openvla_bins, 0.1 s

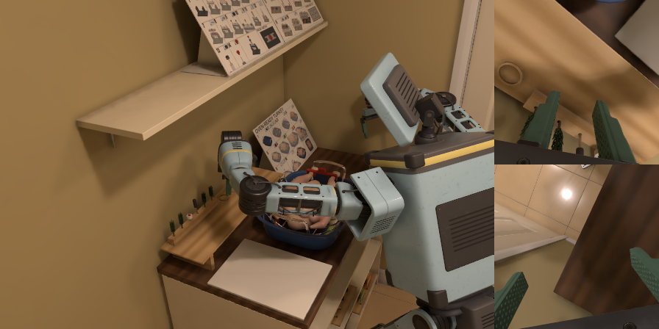R 592 -144 1945, 25 93 27, -96 27 -2, 110. L -68 91 1659, -6 86 51, -8 51 -86, 36. Base. Camera 1097, -7 -87 -49

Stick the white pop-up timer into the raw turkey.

128 128 128 128 128 128 255 111 133 122 127 125 125 84 128 128 128
